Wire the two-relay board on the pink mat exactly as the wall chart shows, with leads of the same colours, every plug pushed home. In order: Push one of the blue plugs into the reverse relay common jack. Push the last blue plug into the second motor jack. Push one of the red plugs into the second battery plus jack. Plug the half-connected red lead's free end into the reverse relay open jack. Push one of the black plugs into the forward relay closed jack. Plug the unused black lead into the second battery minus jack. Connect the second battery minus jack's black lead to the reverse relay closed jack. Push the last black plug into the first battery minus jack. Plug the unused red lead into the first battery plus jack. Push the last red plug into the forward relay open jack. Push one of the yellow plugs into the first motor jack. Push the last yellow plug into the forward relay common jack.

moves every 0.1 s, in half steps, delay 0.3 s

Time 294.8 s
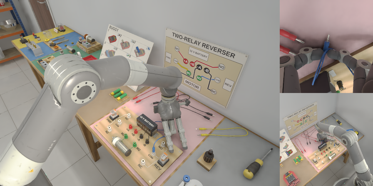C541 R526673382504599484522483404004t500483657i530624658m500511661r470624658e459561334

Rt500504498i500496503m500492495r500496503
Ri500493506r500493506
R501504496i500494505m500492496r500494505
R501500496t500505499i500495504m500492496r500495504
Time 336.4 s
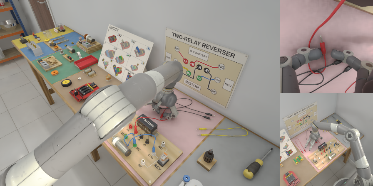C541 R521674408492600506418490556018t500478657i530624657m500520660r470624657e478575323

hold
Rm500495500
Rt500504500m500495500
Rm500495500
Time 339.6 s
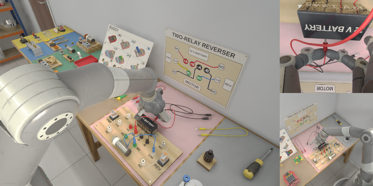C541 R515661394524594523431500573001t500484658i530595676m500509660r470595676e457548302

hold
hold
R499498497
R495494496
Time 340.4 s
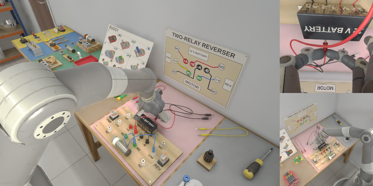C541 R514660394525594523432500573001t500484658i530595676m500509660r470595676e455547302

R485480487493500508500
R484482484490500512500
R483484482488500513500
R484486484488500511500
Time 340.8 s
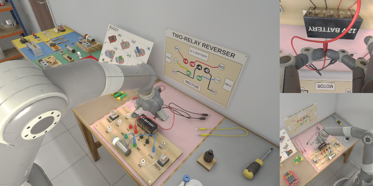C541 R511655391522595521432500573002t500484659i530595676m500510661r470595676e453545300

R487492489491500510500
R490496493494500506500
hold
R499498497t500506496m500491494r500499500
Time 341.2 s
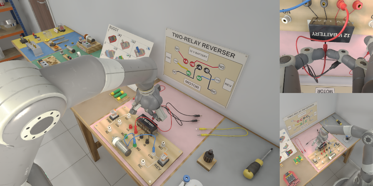C541 R508653388514598513432500573002t500484659i530595676m500510661r470595676e453545300

hold
hold
hold
R501496503t500508496i500501500m500489494r500502499
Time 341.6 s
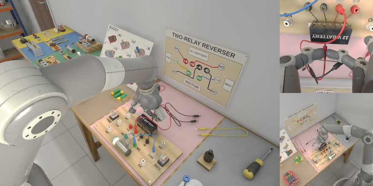C541 R507652387513598512432500573001t500484659i530595676m500509661r470594676e453545300

R503490503t500511494i500503499m500484490r500504499
R503480503t500513493i500501500m500481488r500502499
R504468501t500513492i500499500m500481487
R506454494503506499500r500498501
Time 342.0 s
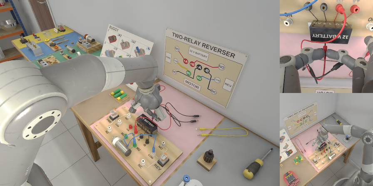C541 R507651388513598512432500573001t500484659i530596676m500509661r470596676e453545301

R507448483503514497500
R509454463504530495500
R514464448507546492500
R520480435509562486500
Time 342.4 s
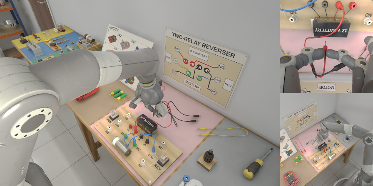C541 R509642386515598512435500576001t500485659i530595676m500509661r470596676e448542299

R522494429508572482500
R519504433506570481500
R519510439502562482500
R514526454500546487500i500499501r500499500
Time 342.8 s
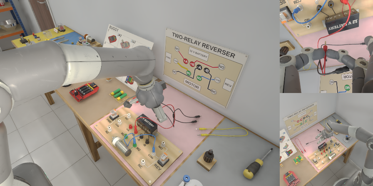C541 R514638371531595507482499598001t500485659i530595676m500509661r470595676e432536297

R508542475500528492500
R504552489499512496500e530510503
R501554498
R502544501
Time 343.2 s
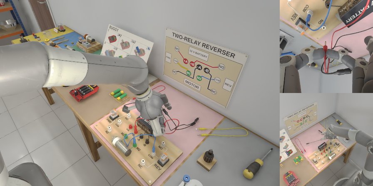C541 R517643362540592498511498599001t500485659i530595676m500509661r470594676e429535299

R498528499
R497512501
hold
hold
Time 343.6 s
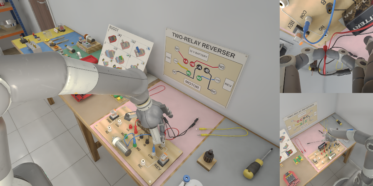C541 R517652362540592497512498599001t500485659i530595676m500509661r470594676e435537300

hold
Ri500503499r500502499
Ri500511494r500511494
Ri500511494
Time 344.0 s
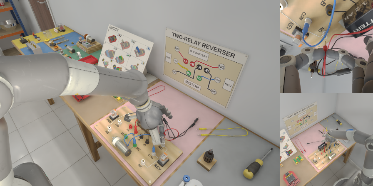C541 R517653362540592497512498599001t500485659i530595676m500509661r470594676e435537300

Ri500511494r500511494
Ri500511493r500511494
Ri500510493r500510493
Ri500510493r500510493
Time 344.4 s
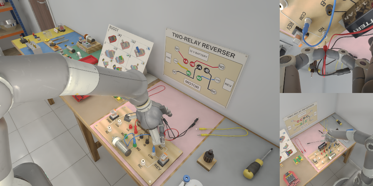C541 R517653362540592497512498599001t500485659i530606671m500509661r470605671e435537300

Ri500510492r500510492
Ri500509492
hold
hold
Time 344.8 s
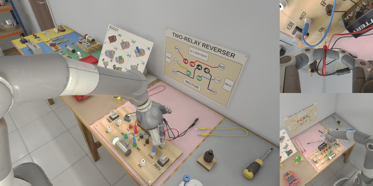C541 R517653362540592497512498599001t500485659i530620661m500509661r470619661e435537300

R500504500
R500512500499500497500
R498518499497500495500
R498520499
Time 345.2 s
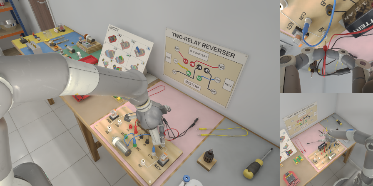C541 R517653362540592497512498599001t500485659i530624656m500509661r470622659e436537300

R498518499499500497500
R501514498
R500510500
R500506500
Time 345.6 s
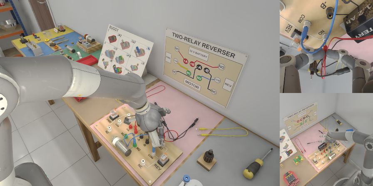C541 R517658362543590495512500599001t500485659i530625656m500509661r470622659e437538301

hold
hold
hold
R500506500
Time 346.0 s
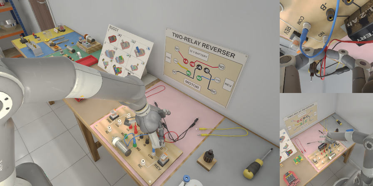C541 R517658362543590495512500599001t500485659i530625656m500509661r470622659e438538302

R500508500
R500510500
R500512500
hold
hold
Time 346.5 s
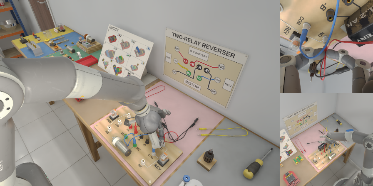C541 R517659362543590495512499599001t500485659i530625656m500509661r470622659e438538302

hold
Rt500507496i500500501m500490494r500501500
Rt500501500i500501500m500499500r500501500
Rt500498500i500499500m500501500r500499500
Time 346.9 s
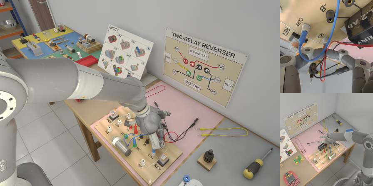C541 R517660362543590495512500599001t500485659i530625656m500509661r470622659e439539302

Rt500497500m500503500r500499500
Rt500495500i500499500m500505500r500499500
Rt500495500i500499500m500508500r500502499
Rt500498499m500506499r500502499
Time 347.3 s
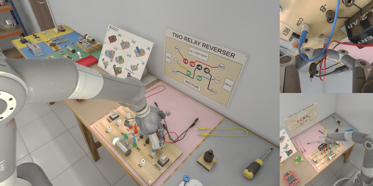C541 R517660362543590495512500599002t500484659i530624658m500510661r470621659e439539302

Ri500502498r500502499
Rr500501499
Ri500506495
hold
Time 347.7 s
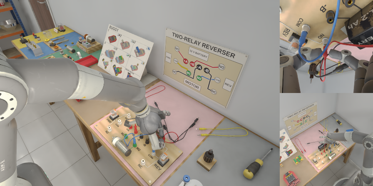C541 R517660362543590495512500599014t500480658i530617664m500517661r470624658e439539302

R501498498i500505496
R501498498499500502500i500505496
R500496500500500506500i500505496
R504494499502500515500
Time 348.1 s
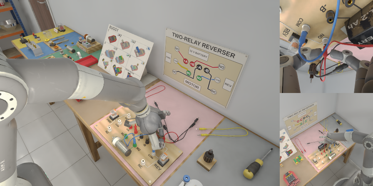C541 R517660362543590495512500599014t500480658i530620661m500518660r470624657e439539302

R509490499504500528500
R511490497504500539500
R511490497505500545500
R509490499506500542500
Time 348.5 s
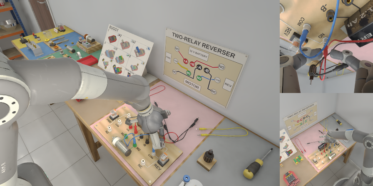C541 R517659362532595496512500599014t500480658i530624657m500518660r470624657e443540300

R507492498505500531500
R503496499502500520500
hold
hold
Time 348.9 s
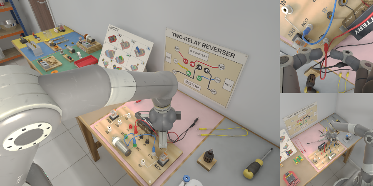C541 R519657361504600500512500599014t500480658i530625657m500518660r470624657e455546296

R500498500
hold
Rt500505500m500495500
R500500500
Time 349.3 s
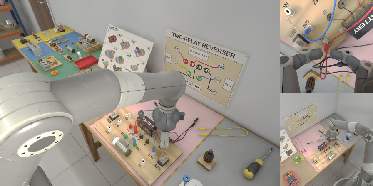C541 R518657361500600500512500599014t500480658i530625657m500518660r470624657e457547296

Rt500505500m500495500
Rt500504500m500495500
Rt500503500m500495500
Rt500504500m500495500
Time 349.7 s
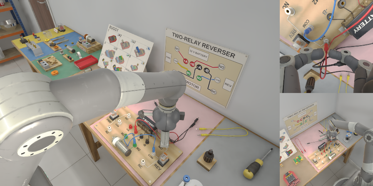C541 R519656361500600500512500599005t500485658i530625657m500513660r470624657e457547296

Rt500504500m500494500
Rt500504500m500499499
R500500500t500502498m500496497
Rt500503498i500497502m500493496r500498502
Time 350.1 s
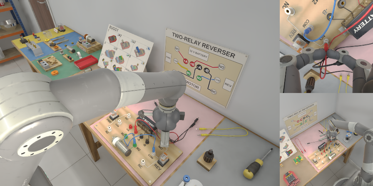C541 R519656361500600500512500599000t500487659i530625657m500510662r470624657e457547296

Rt500503498i500496503m500492496r500496504
R500504500i500496504r500495504
R498508499i500497503r500496503
R498514499
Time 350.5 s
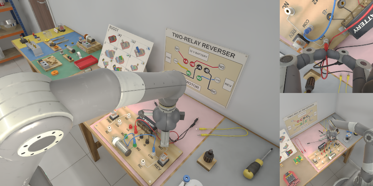C541 R519656361500600500512500599000t500488658i530622659m500510661r470623658e457547296

R500520500i500499501r500499501e512508495
R500526500
R498528499
Ri500501499
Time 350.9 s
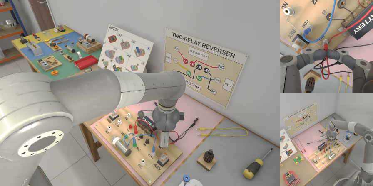C541 R519657362500600500512500599000t500488657i530619662m500509659r470619662e457548295

R500512500
R501506498
R501502498t500504499i500501499m500491497r500499501
R500502500t500503499m500493498r500498501
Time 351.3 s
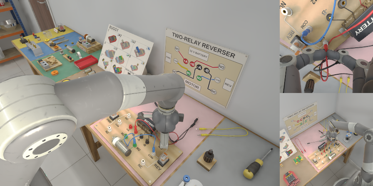C541 R518659361500600500512500599000t500488656i530619662m500509659r470618662e458548295

Rt500503499r500499501
Ri500503497
Rr500501499
hold
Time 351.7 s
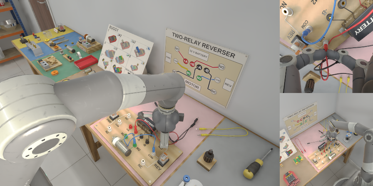C541 R518659361500600500512500599000t500487657i530616664m500509660r470617663e458548295

R500500500
R500496500i500505496r500500501
R501494498t500503499i500504496r500499501
R503492499i500503497r500497502
R502494501t500503499i500501499m500495498r500496503
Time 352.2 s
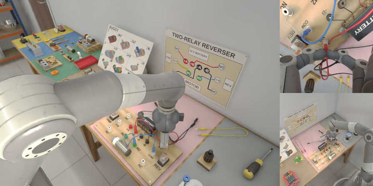C541 R518658361500600500512500599000t500487657i530616665m500509660r470618663e458548295

Ri500501499r500494504
Ri500501499m500495497r500493505
Ri500501499r500494504
Rr500495503
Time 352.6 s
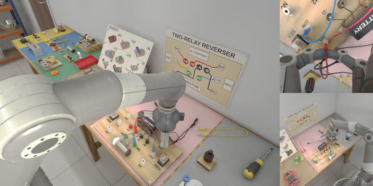C541 R519658361500600500512500599000t500487658i530614666m500509661r470613666e457548295

Ri500503498
R500496500
hold
hold
R498496499r500499500
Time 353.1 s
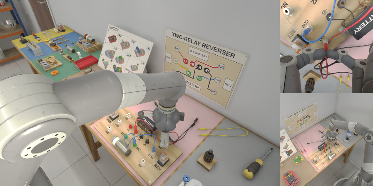C541 R519658361500600500512500599000t500487659i530611668m500509661r470606670e457548295

Rt500502498i500502499m500497497r500502499
R500496500t500497499i500505496m500504498r500511493
Rt500492499i500505496m500510499r500517488
R500496500t500492499i500505496m500510499r500515489
Rt500493500i500505496
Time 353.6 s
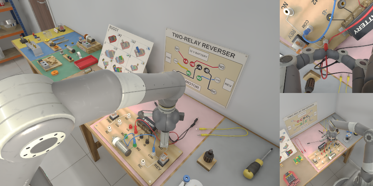C541 R519657361500600500512500599003t500485658i530616665m500511660r470613667e457548295

Rt500497500i500505496
Ri500505495
Ri500504496
Ri500505496
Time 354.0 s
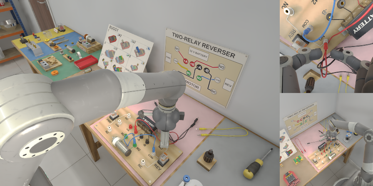C541 R518657361500600500512500599018t500478658i530621661m500520660r470624658e457548295

R500498500i500505496
R500490500
R500480500
R500458500
R500436500
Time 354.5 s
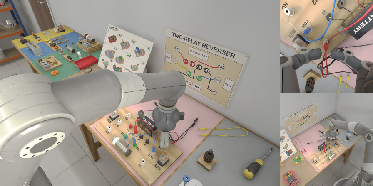C541 R518656361500600500512500599019t500478658i530624657m500520660r470624658e457547295

R500420500
R500414500
R508426509500490500500
R520444523500476500500
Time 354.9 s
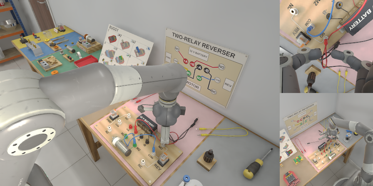C541 R518646361500600500512500599019t500478658i530623658m500520660r470624658e451544295

R538472546499452502500e553532517
R555498565497430501500e581554530
R563512574498420499500e584566545
R562516576500418500500
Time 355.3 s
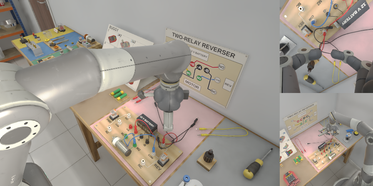C541 R523630367500600501492499600019t500478658i530623658m500520660r470624657e454546297

R548512559500436500500
R534508540501458498500
R517504520501478498500
R505502506501492498500
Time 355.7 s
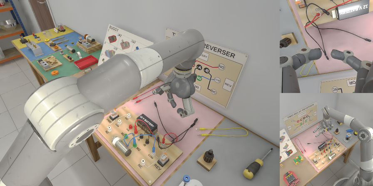C541 R534632380499600500443500582019t500478658i530623658m500520660r470624657e470560308

hold
hold
R496502507502512501500
R493510517502526501500
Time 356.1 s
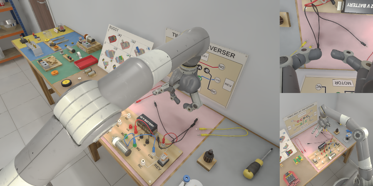C541 R537633384500600500431500573019t500478658i530623658m500520660r470624657e472563311

R483520533502548501500
R474528544502568501500
R469534551504578501500e481492534
R469536553504584501500e464484547
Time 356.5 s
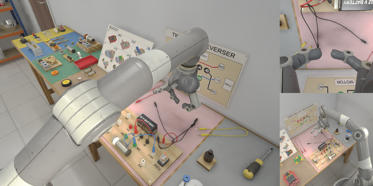C541 R536636388499600501448499586019t500478658i530623658m500520660r470624657e472563313

R468534555504586499500e452480558
R466534554505586497500e445480562
R467534552505584497500e442486564
R469532553505584497500e449494562
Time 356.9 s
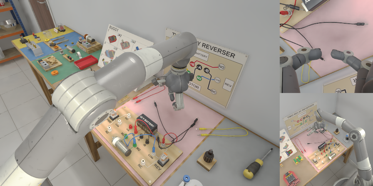C541 R530642398500600503500497600019t500478658i530623658m500520660r470624657e465561323

R471532554505582497500e461500551
R471534554506582495500e469506545
R469536551504580495500
R470534549501576496500
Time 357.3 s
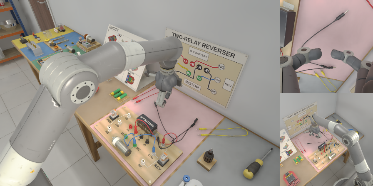C541 R523650410504600505561494579019t500478658i530623658m500520660r470624657e455559337

R477528539501558496500
R486522525501536498500
R493510510503518499500
R497504503
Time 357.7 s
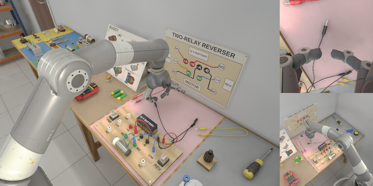C541 R516658422510600502596490528019t500478658i530623658m500520660r470624657e449563347

hold
hold
hold
hold
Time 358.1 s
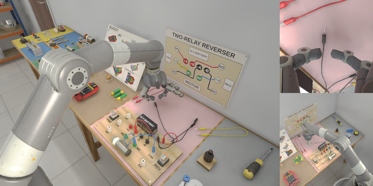C541 R515660424510599502597489520019t500478658i530623658m500520660r470624657e448564348

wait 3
R500512500
R500526500
R500542500
R500548500500502500500
R503546499
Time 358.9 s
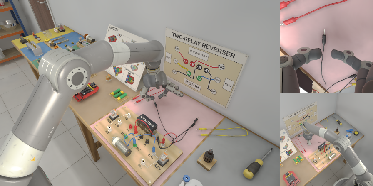C541 R515663424510599502597490520019t500478658i530623658m500520660r470624657e449564348

R501540498
R500524500
R500512500
R500506500
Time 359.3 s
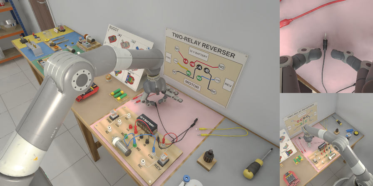C541 R515672424510599502598490520019t500478658i530623658m500520660r470624657e451568350

hold
hold
Rt500504501m500495500
hold
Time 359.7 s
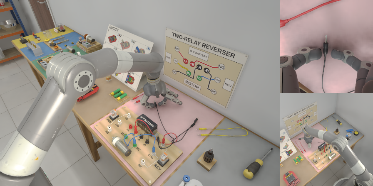C541 R515674424510599502598490519018t500478657i530623658m500520660r470624657e451568351

Rm500495500
Rt500503501m500495500
Rt500503501m500495500
Rt500503500m500495500
Rt500504500m500495500
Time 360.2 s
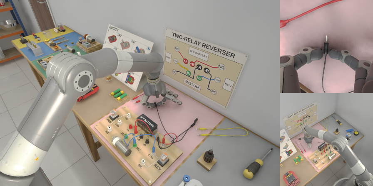C541 R515674424510599502598490519009t500482657i530623658m500514660r470624657e451568351

Rt500499500m500499500
Rt500501499i500500499m500497498r500499501
Rt500502498i500497502m500497497r500496503
R501502498t500504499i500496504m500496498r500494505
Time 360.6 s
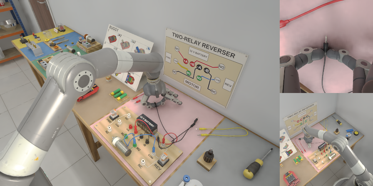C541 R515674424510599502598490519004t500483658i530623658m500510660r470624657e451568351

R501496498i500498502r500494505
R503484499t500503500i500499501r500492506
R500470500m500495498
R499456504t500503499i500497502m500494497r500494504
